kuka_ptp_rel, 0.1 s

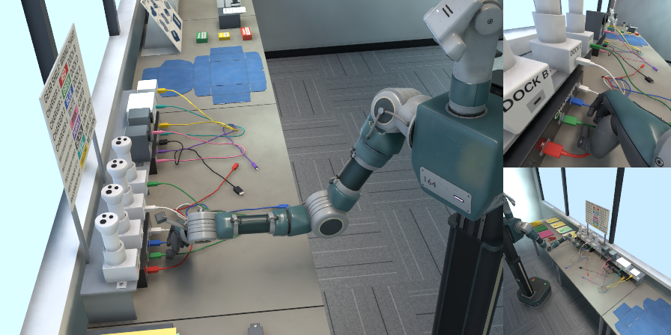R joints 19 15 21 74 -35 -76 109, 517 -547 39, 42 -26 -87, -51 -86 0, 9, tips 17 30 106, 18 64 107, 6 43 74, -10 40 66, -22 39 60. Torso joints 733. Base. Camera 995 636 1168, -45 -69 -57, -82 57 -5

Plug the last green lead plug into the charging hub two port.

PTP_REL {A1 0.28, A2 0.15, A3 -0.11, A4 -1.56, A5 -0.14, A6 1.40, A7 0.77}
GRIP(9.4)
